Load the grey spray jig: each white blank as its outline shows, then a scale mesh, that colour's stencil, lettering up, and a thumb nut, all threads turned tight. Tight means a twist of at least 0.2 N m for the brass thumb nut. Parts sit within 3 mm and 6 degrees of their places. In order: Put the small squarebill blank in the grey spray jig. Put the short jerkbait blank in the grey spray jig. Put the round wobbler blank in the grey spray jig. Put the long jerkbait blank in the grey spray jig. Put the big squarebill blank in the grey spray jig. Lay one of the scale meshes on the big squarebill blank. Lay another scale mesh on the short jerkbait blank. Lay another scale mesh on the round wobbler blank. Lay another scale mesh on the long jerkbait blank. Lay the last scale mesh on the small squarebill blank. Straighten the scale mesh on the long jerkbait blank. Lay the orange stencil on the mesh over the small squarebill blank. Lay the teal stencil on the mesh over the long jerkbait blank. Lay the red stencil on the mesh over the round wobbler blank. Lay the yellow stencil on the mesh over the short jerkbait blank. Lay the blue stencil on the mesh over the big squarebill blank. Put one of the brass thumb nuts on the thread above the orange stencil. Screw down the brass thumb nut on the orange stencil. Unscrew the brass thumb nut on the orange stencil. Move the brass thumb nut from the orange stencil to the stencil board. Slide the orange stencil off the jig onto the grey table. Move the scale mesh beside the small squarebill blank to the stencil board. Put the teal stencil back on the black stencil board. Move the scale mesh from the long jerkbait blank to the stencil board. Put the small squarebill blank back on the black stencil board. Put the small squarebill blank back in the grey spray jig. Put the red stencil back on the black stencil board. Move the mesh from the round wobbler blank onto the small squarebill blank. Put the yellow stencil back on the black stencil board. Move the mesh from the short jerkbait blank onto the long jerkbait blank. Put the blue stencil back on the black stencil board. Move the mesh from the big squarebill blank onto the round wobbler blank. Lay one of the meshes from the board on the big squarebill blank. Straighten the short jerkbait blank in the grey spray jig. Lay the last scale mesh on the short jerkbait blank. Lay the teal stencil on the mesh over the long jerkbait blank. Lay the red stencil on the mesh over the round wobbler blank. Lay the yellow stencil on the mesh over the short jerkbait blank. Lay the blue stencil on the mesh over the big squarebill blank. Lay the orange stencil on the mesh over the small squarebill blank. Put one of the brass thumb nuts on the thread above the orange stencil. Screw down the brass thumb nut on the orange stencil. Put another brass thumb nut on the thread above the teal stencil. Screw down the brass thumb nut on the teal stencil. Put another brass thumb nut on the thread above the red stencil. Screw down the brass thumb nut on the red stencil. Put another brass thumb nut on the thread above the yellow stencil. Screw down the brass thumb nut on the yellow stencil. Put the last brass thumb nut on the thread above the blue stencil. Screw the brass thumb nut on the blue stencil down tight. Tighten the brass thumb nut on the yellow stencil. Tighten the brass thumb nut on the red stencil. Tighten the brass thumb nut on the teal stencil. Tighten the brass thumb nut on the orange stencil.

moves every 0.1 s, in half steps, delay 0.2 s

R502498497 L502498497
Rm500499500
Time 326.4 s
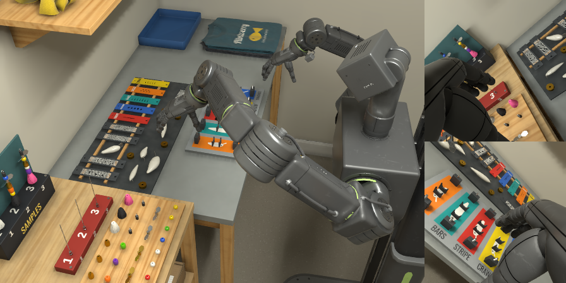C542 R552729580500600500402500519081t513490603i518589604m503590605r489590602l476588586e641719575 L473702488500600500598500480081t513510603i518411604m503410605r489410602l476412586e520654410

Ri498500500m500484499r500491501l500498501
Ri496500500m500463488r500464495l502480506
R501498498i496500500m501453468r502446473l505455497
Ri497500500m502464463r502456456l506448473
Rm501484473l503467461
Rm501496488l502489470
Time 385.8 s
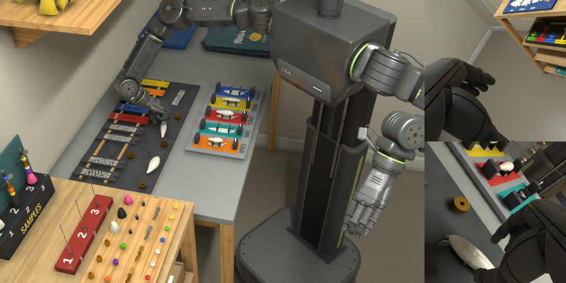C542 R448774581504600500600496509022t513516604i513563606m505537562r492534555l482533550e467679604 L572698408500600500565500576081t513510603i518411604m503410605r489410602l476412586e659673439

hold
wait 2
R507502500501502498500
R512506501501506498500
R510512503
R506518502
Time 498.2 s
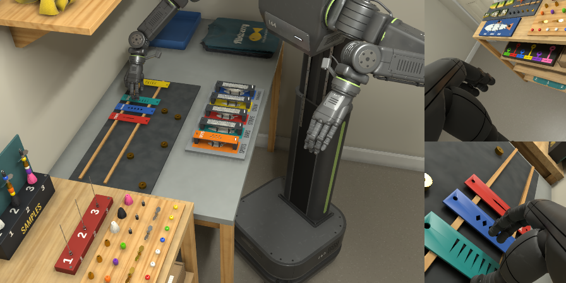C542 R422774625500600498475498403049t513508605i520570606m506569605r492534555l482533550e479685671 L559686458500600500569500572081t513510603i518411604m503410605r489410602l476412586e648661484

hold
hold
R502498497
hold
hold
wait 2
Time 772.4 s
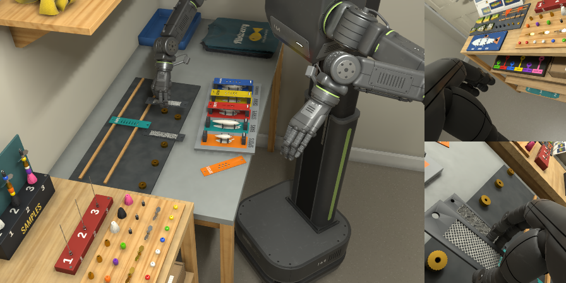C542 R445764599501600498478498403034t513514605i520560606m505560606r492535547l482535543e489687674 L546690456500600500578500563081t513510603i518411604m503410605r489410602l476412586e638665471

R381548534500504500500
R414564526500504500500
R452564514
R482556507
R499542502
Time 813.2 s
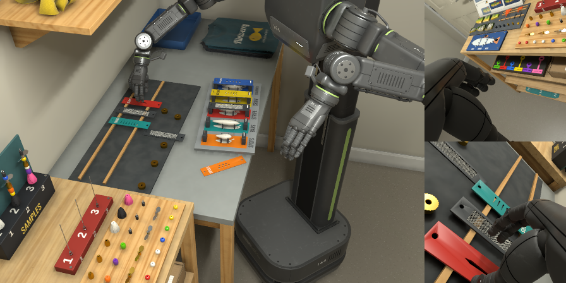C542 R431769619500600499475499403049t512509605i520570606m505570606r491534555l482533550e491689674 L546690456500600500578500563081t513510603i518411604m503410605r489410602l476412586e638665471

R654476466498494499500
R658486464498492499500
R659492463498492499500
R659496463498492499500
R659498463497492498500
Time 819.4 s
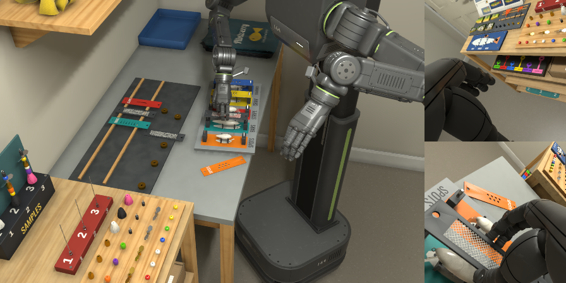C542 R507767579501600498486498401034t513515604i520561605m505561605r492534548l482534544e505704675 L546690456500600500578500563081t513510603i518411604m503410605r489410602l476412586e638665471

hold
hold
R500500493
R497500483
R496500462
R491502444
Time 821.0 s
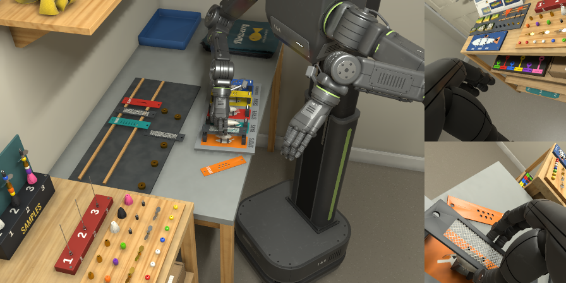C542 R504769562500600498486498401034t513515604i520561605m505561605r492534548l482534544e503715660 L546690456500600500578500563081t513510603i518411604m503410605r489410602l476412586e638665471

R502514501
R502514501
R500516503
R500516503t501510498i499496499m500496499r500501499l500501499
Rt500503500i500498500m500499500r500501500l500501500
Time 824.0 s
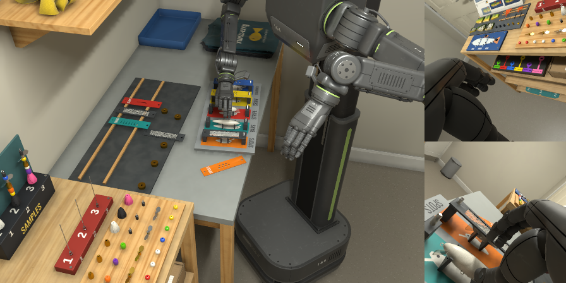C542 R508770583495591458493458409033t513516605i520562605m506563605r492534556l482533550e518701685 L546690456500600500578500563081t513510603i518411604m503410605r489410602l476412586e638665471

hold
hold
hold
R499500502
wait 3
Ri500501500
Rt500497500i499504501m499496499
Rt500489501i498512502m499484489
Rt500482500i495521500m499478475
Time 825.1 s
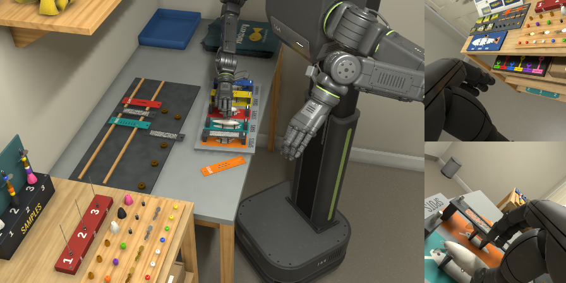C542 R508770583495591459493458409034t513516605i520562605m506562605r492534556l482533550e518700685 L546690456500600500578500563081t513510603i518411604m503410605r489410602l476412586e638665471

Rt501480499i495519498m500479463
Ri495512498m501489473
Rt500490499i497508498m501497483
Rt500494499
Rm500500496
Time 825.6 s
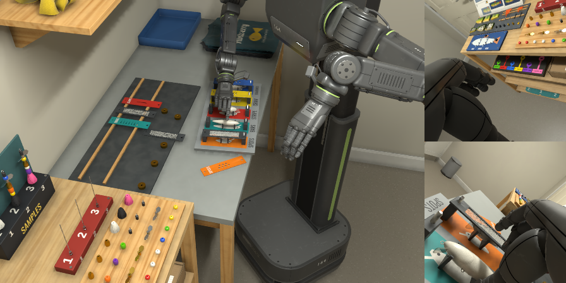C542 R508770583495591459493458409054t513495604i514586605m505536568r492534556l482533550e518700685 L546690456500600500578500563081t513510603i518411604m503410605r489410602l476412586e638665471

Rt500505501i500497501
R502500501498500499500t500511501i500492501
R499500502498498499500t500511501i500488501
Rt500511500i500490500
Rt500510500
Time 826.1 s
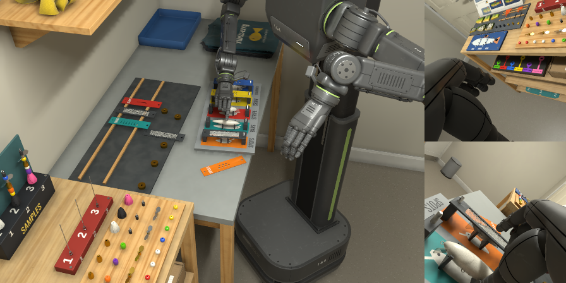C542 R508770583495591458493458410046t513500605i513579607m505536562r492534556l482533550e517700685 L546690456500600500578500563081t513510603i518411604m503410605r489410602l476412586e638665471

Rt500510500i500494499
Rt500511500i500490500
Rt500504500i500493500
Rt500503500m500500499r500500499
Rt500498500i500498500m500501500
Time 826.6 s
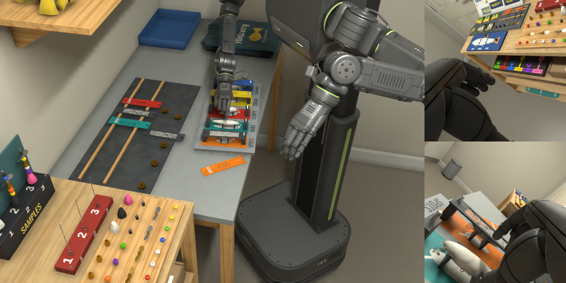C542 R507770583496591458493458410025t513514605i513566606m505536562r492534556l482533550e517700685 L546690456500600500578500563081t513510603i518411604m503410605r489410602l476412586e638665471

Rt500499500m500500501
R503500500503500500500t500504499i500493499m500500499l500500499
R502504497506500502500t500502500i500498500m500499500l501500500
R502510494t500503500i500497500m500500499
R501518496i500501500m500500501r500500501l500500501
R501522498
R501524498
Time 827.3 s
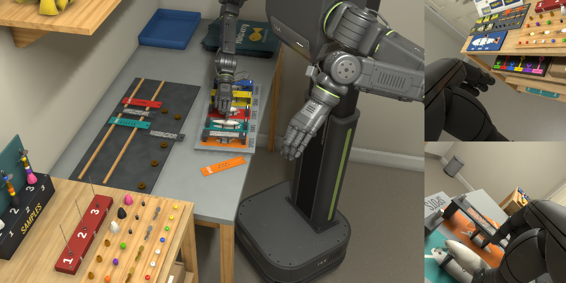C542 R508772583495592460494460408020t513516605i513561605m505536562r492533555l483533550e516701684 L546690456500600500578500563081t513510603i518411604m503410605r489410602l476412586e638665471

R501520498
R500516500
R500510500
R502506501
R502504501
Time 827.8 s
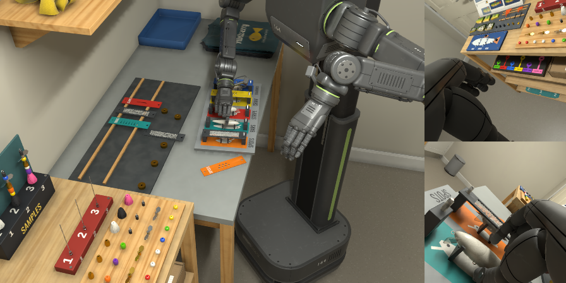C542 R508776582495592460494460408021t513516605i513562605m505536562r492533556l482533550e517704682 L546690456500600500578500563081t513510603i518411604m503410605r489410602l476412586e638665471

Rt499504500i499498500
R500500500500500497500t499506500i499496500
Ri500496500
Rt500506500i500495500
Rt500501500i500495500
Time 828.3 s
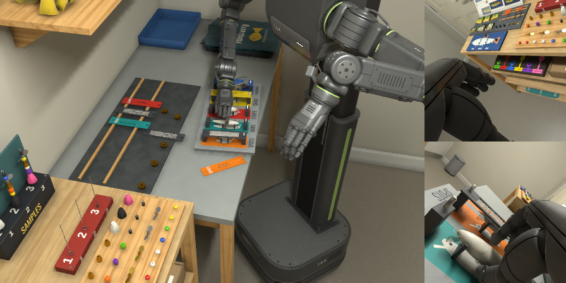C542 R508776582496592460493460408015t512521605i512559605m505536562r492533556l482533550e516704682 L546690456500600500578500563081t513510603i518411604m503410605r489410602l476412586e638665471

Ri500495500
Ri500495500
Ri500495500
Ri501495500
R500500503t500506499i500497499r500500499
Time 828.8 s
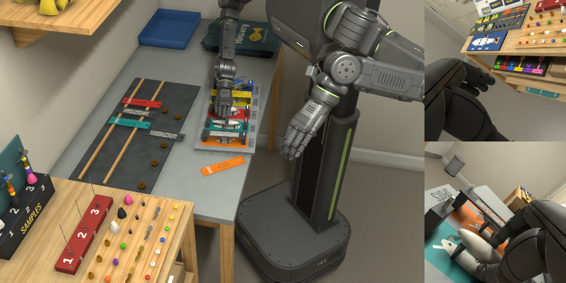C542 R508776582496592460493460409012t512521605i513553606m505536562r492533556l482533550e516704681 L546690456500600500578500563081t513510603i518411604m503410605r489410602l476412586e638665471

Rt501510498i501495498m500500498r500500498l500500498
Rm500500497r500500497l501500498
Ri501493498
R502498501t501512497i502488497m500500497r500500497l501500498
R502494501t501513497i502486496m500500497
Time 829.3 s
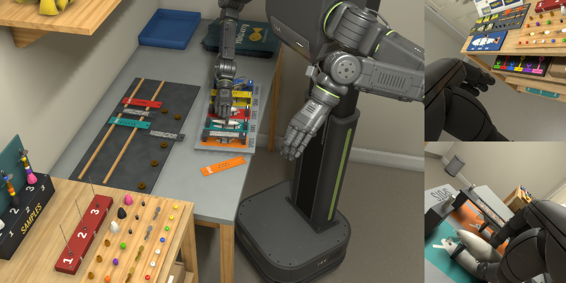C542 R507776582496592460493460409010t513523605i513553605m505537560r492533553l482533548e516704682 L546690456500600500578500563081t513510603i518411604m503410605r489410602l476412586e638665471

R502490501r500500498l500500498
R502486501t501514496m500500497r500500498l500500498
R500484500506500499500r500500498
R501482498517500497500
R502482497526500495500m500500498r500501498l500501498
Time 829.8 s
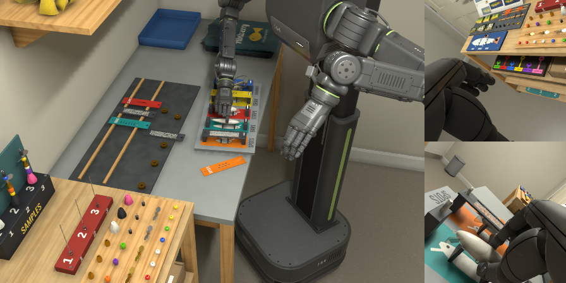C542 R508774582496592461493461408009t512523605i513552606m505537556r492533550l482533546e516703682 L546690456500600500578500563081t513510603i518411604m503410605r489410602l476412586e638665471

R504480495532502494500
R505480496533502492500
R505480496533502492500t502514496m500501498r499501499l500501499
R505482496533500492500
R502488497535500493500
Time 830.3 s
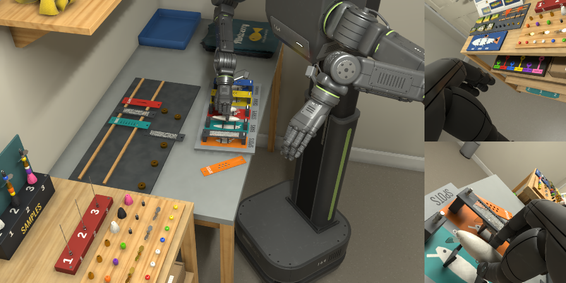C542 R508771582500598482491482402009t512523605i513552606m505537554r492534548l482534544e508701680 L546690456500600500578500563081t513510603i518411604m503410605r489410602l476412586e638665471

R502492497528500496500
R503496500517500497500r500501499
R502498501
hold
hold
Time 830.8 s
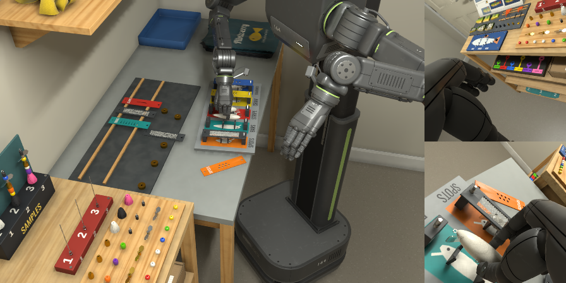C542 R509769582503600500490500400010t513523605i513552606m506538553r491535547l482535543e504703676 L546690456500600500578500563081t513510603i518411604m503410605r489410602l476412586e638665471

R502504504498500499500
R502510504
R502518504498498499500
R503524502
R502526501
R502528501
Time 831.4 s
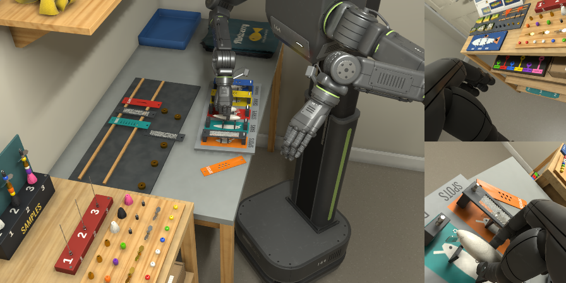C542 R509771582504600499491499400010t513523605i513552606m506538553r491536547l482535543e505703676 L546690456500600500578500563081t513510603i518411604m503410605r489410602l476412586e638665471

R500524503
R500518503
hold
Rt501510498i502490497
R500502503498500499500t500503499i500496499
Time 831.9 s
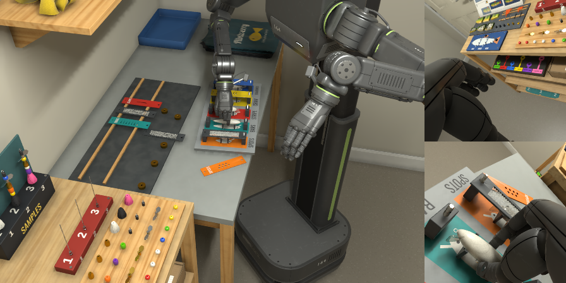C542 R509776582504600499491499400009t513523605i513553606m506538553r491536547l482535543e505705675 L546690456500600500578500563081t513510603i518411604m503410605r489410602l476412586e638665471

Rt500499500i500500499
Rt500498500i500501500
Rt500498500i500501500
Rt500497500i500502500
Rt500495500i500506500m500500501r500500501l500500501
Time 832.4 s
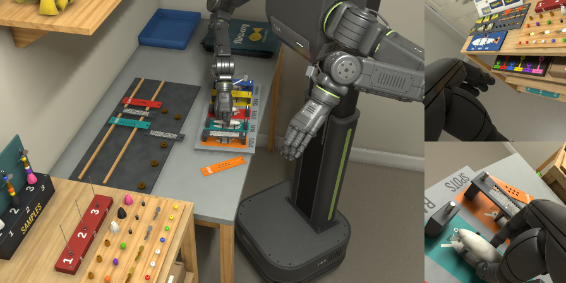C542 R509777582504600498491499400013t513521605i513555606m506538552r491536547l482535543e505705675 L546690456500600500578500563081t513510603i518411604m503410605r489410602l476412586e638665471

Rt500494500i500508499m500500502r500498503l501498502
Rt500497500m500498506r500499505l500499504
Ri500503500m500499507r500499503l500499503
R502496501t500499500i500502500m500499506r500500502
R502486501t500493500i500506500m500500504r500500502l500500501
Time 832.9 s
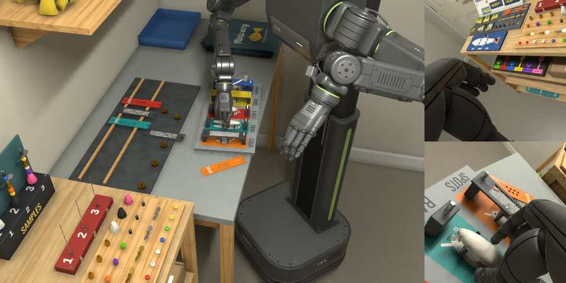C542 R509777582504600498491499400021t512516605i513563605m506536558r492534551l482533546e505705675 L546690456500600500578500563081t513510603i518411604m503410605r489410602l476412586e638665471

R500472503i500507500l500500501
R495452514500502500500t500494500i500505500r500500502
R489438532r500500502l501500501
R479438566499504502500l501500501
R473450601500504503500r500500502l501500501
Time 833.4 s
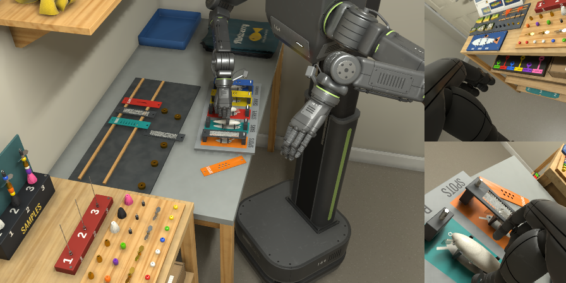C542 R508770584504600498490499400031t512509605i513569605m505536562r492534554l482533548e504700677 L546690456500600500578500563081t513510603i518411604m503410605r489410602l476412586e638665471

R482468629499506504500l500500501
R501484640499506504500l500500501
R527494632499504504500l500500501
R548498614500502503500
R553500586
